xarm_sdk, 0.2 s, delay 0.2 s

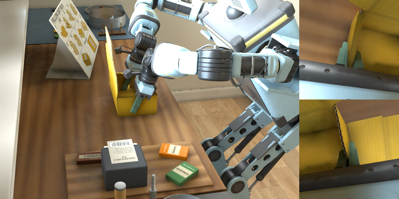R 540 -135 18, 40 -3 -92, -6 -100 1, 3. L 555 75 30, 37 -3 -93, -9 -100 0, 9. Base. Camera 899 1407 823, -26 -84 -48, -96 28 2
right.set_servo_cartesian([539.6, -134.7, 17.8, 179.7, -23.7, -3.3])
right.set_gripper_position(19)
left.set_servo_cartesian([554.7, 74.8, 30.2, -180.0, -22.1, -5.0])
left.set_gripper_position(69)
base.move(0.0, 0.0, 0.0)

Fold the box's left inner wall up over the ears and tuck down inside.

right.set_servo_cartesian([539.6, -134.7, 3.9, 179.6, -23.5, -2.6])
right.set_gripper_position(0)
left.set_servo_cartesian([556.4, 75.0, -1.4, -180.2, -21.9, -4.9])
left.set_gripper_position(59)
base.move(0.0, -0.1, 0.0)
